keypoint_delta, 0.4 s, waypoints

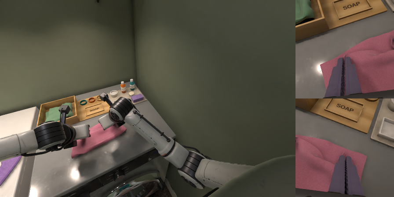R -187 499 404, -39 82 43, 74 0 68, 2. L -305 500 334, -16 82 55, 96 0 28, 4. Head -27 40. Camera 525, 0 64 77, 100 0 0

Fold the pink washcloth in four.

R518502511477501477527501522 L480502490561501517438500481 E501499
